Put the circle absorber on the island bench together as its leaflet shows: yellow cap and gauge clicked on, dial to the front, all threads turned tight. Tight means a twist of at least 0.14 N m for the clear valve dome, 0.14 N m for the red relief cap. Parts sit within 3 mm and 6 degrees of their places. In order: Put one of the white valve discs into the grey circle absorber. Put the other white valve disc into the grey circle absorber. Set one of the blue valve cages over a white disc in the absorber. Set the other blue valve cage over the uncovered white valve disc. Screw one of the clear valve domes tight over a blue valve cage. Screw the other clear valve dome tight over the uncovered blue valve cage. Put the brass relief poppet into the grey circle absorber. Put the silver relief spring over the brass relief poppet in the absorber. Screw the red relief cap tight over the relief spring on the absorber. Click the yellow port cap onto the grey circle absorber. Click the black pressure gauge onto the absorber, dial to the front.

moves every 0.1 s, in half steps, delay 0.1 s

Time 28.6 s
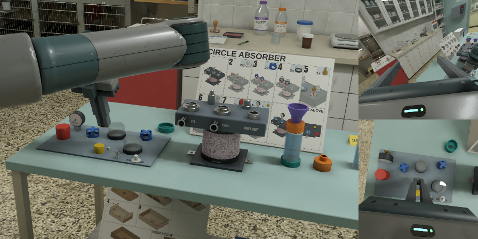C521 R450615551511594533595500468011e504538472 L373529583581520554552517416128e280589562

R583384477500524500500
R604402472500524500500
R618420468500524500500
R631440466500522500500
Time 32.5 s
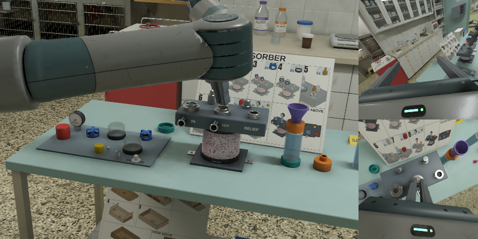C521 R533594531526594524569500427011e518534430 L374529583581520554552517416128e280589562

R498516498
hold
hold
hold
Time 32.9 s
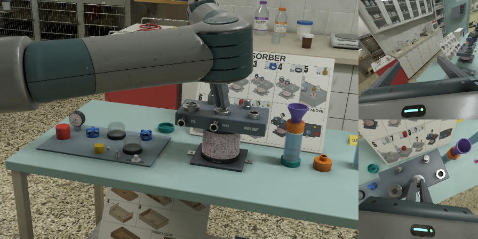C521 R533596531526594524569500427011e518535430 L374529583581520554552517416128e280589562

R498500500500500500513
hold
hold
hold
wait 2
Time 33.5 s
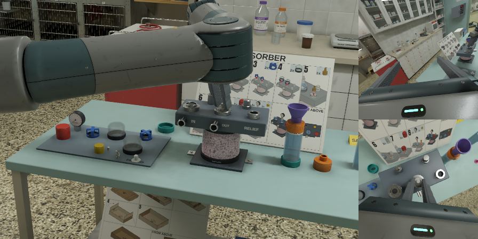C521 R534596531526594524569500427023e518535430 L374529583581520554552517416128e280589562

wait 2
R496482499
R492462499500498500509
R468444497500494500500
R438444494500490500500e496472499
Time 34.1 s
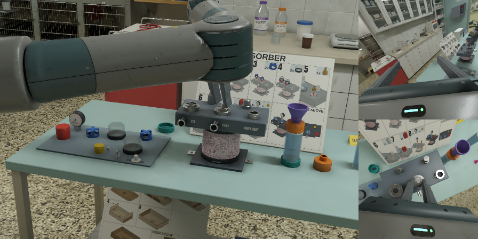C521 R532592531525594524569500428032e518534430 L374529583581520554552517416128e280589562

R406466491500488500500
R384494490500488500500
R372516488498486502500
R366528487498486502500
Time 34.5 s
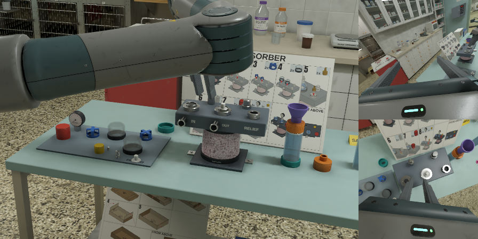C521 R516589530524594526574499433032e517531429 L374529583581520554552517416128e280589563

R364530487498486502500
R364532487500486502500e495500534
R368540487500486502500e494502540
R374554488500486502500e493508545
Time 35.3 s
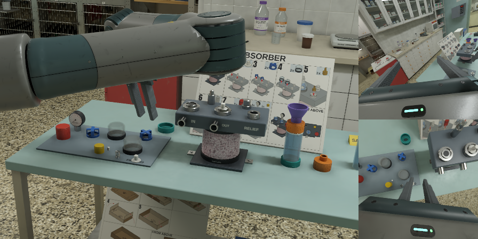C521 R480606527520594528583499444032e516534439 L374529583581520554552517416128e280589562

R462606494500488502500e498550524
R476594496500490502500e499546516
R488572498e498532512
R494550497
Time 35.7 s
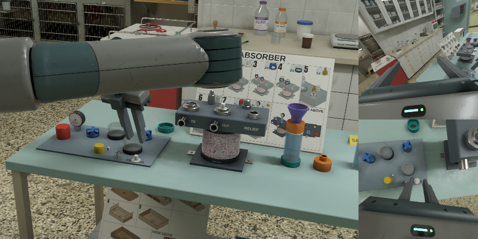C521 R474622527517594529587499450032e516542443 L374529583581520554552517416128e280589562

R498530498
R498516498
hold
hold
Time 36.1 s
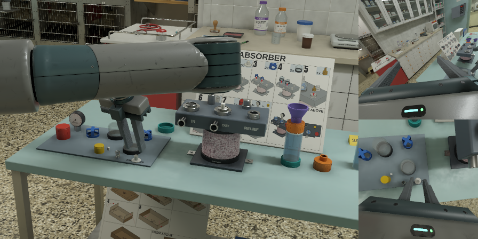C521 R474628527517594529587500451032e516545444 L374529583581520554552517416128e280589563

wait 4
R500500498
hold
hold
hold
R500508498
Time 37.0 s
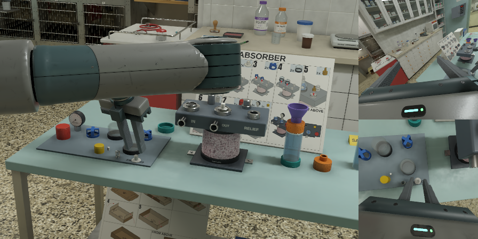C521 R474628527517594529587500451032e516545444 L374529583581520554552517416128e280589563

R500516498
R500526498
R498530498
R498528500
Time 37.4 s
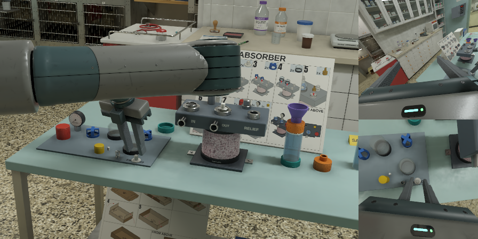C521 R474631526517594529587500451032e516547444 L374529583581520554552517416128e280589563

R498524500
hold
R498506498
hold
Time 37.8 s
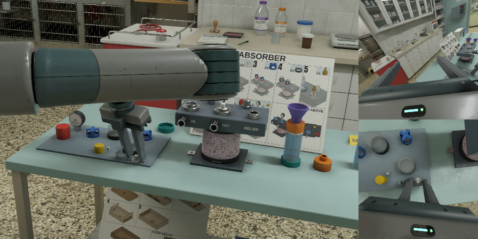C521 R474635527517594529587500451032e516549444 L374529583581520554552517416128e280589563

R498500498500498500476
hold
hold
L498498498
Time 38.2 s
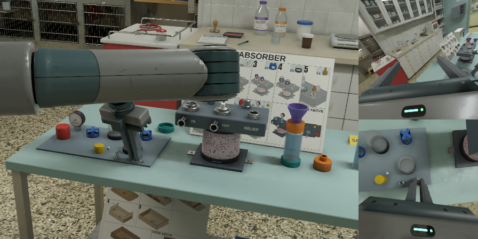C521 R474635526516594529587500451011e516549444 L374529583581520554552517416128e280589563

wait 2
R498478500
R500452500500502500500
R504418501500504500500e501456494 Le500502498
R508394501500506500500e502444490
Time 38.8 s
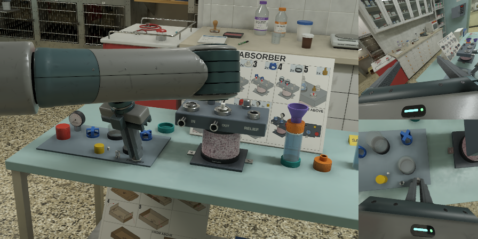C521 R474633527516594529587500451011e516548444 L374529583581520554552517416128e280589563

R522378503500508500500e500434486
R537370508500510500500
R558372515500512500500
R576380520500512500500
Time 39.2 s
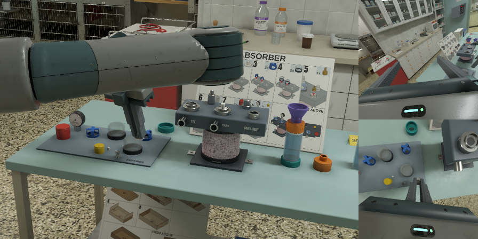C521 R477615527518594529585500448011e516539441 L373529583581520554552517416128e280589563

R595394525500512500500
R609408527500512500500
R615418530500510500500
R615430530500510500500e496474499
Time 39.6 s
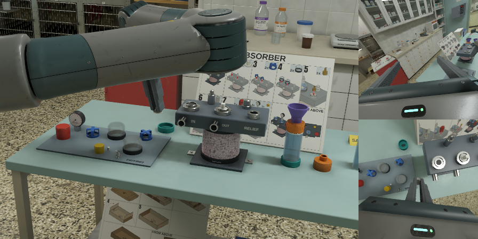C521 R493596532519594527581500442011e516532436 L374529583581520554552517416128e280589563

R605450529500510498500e497484504
R588476522500510498500e496490512
R556502515e498502512
R529518507e501512506
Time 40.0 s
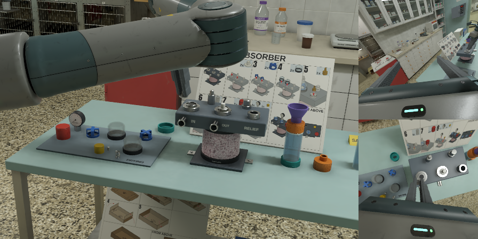C521 R508589536520595526579500438011e516529436 L374529583581520554552517416128e280589562

R510520502e501512506
R502516500
hold
R498502500500502498500
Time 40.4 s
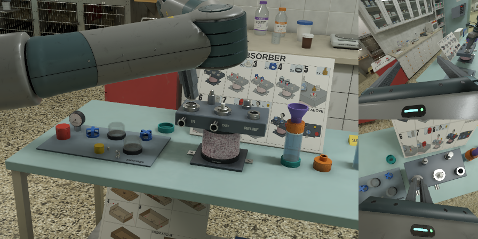C521 R512592537521594525578500437011e516531437 L374529583581520554552517416128e280588562

hold
R498498498
hold
hold
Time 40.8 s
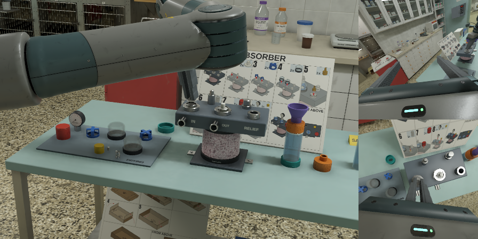C521 R512593537522594525577499436011e516531437 L374529583581520554552517416128e280589562

R498504498
R498512500
R498518500
R498518500
R498514498
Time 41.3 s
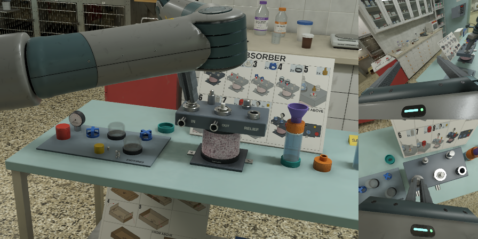C521 R512595538522594525577499436011e516532437 L374529583581520554552517416128e280589562

hold
R498502498
hold
hold
R498498500500500500513
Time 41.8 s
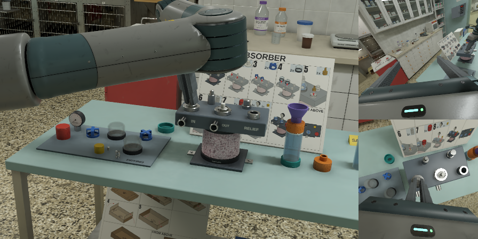C521 R512596537522594525577499436011e516533437 L374529583581520554552517416128e280589562

hold
hold
hold
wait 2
R498476498
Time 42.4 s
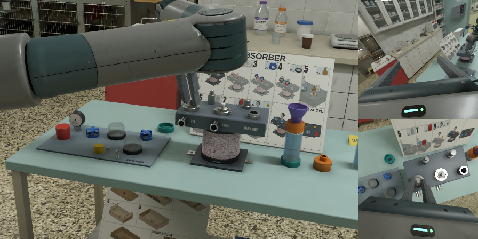C521 R512596537522594525577499436024e516532437 L374529583581520554552517416128e280589562

R493458503502502500534
R473452520502504500500
R445466542502506498500
R421498563502508498500e474482587
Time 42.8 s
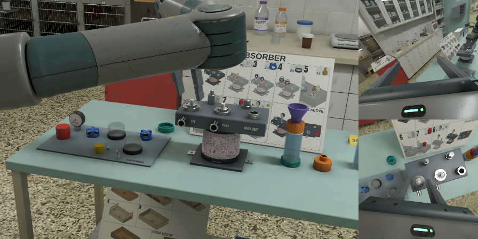C521 R509591540522594526576500435058e515530440 L374529582581520554552517416128e280589562

R407528575500508498500
R403550578500510498500
R400562580502508498500
R403572576502508498500
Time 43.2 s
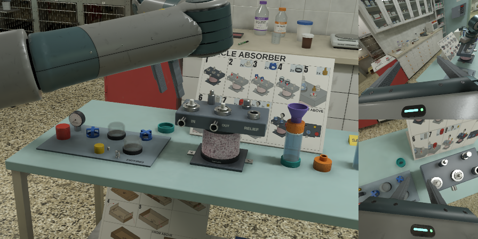C521 R494597552524594525573499431058e510530457 L374529583581520554552517416128e280588562

R408582571504508499500
R422596561502510498500
R438608547502510498500e462550577
R459610532502508498500
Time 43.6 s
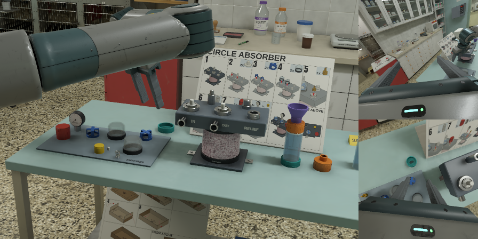C521 R481612563527593524569499428058e503536472 L373529583581520554552517416128e280588562

R477600517504506499500
R489578506
R496554501
R498534500
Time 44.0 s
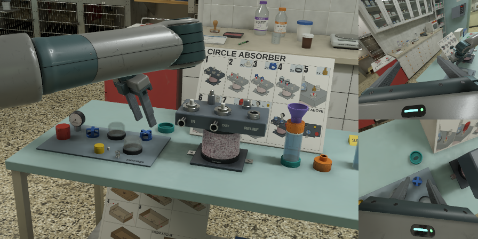C521 R478626565528593525567500426058e501543477 L373529583581520554552517416128e280588562

R498520498500500500500
hold
hold
hold
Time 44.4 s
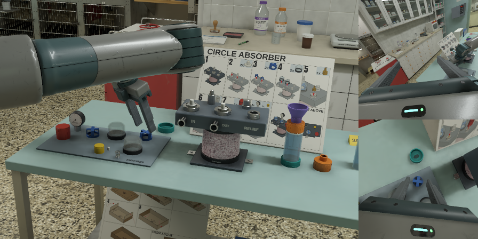C521 R478628565528593525567500426058e501545477 L373529583581520554552517416128e280588562

hold
R500508498
R500518498500502500500
R500528498
R498532498
R498530498
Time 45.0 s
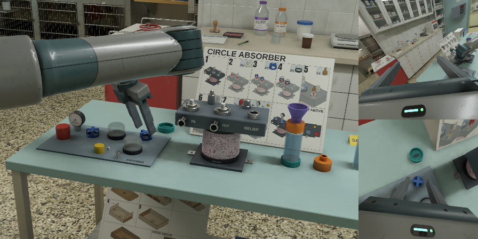C521 R478631565528593524566499425058e500547477 L373529583581520554552517416128e280588562

R498524498
hold
hold
hold
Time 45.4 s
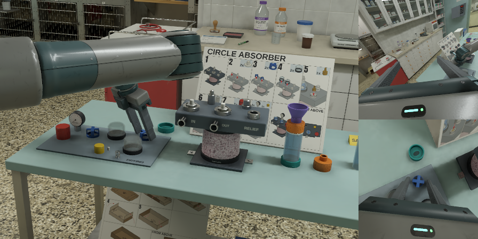C521 R478635565528593524566500425058e500549478 L373529583581520554552517416128e280588562

R500498498500500500479
R500498498
hold
hold
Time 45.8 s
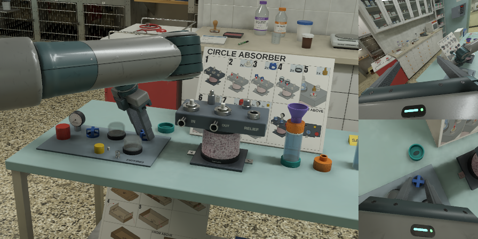C521 R478636565528593524566500425039e500549478 L373529583581520554552517416128e280588562

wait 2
R500478498
R500454498
R500422498500494500500e506454491
R503398494500488500500
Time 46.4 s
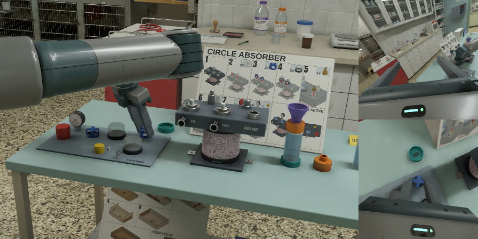C521 R478630565528593524567500426039e501546477 L373529583581520554552517416128e280588562

R514380490500482500500
R525372482500480500500
R541372472500476500500
R556378464500474500500
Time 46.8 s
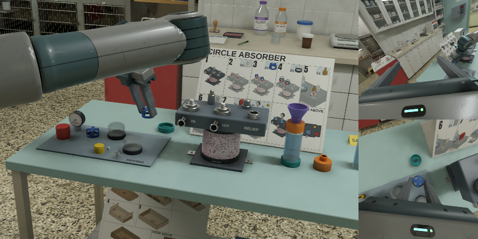C521 R482611563525593527574500433039e504536470 L373529583581520554552517416128e280589562

R572392453500474500500e538456413
R586406445500474500500e540466403
R597424436500476500500e538476399
R604438431500476500500
